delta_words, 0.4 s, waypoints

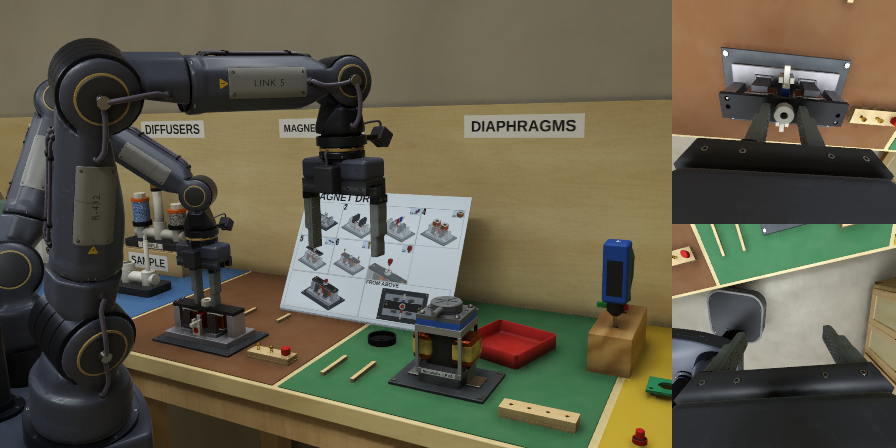R 4 210 902, 0 100 0, 79 0 -62, 100. L -286 412 1308, 0 100 0, 86 0 -52, 35. Base. Camera 499, -1 20 98, 100 4 0

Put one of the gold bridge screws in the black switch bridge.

R left 42 down 47 away 80 ccw 31 close 18 L up 11 away 1 tipaway 0 B500500500
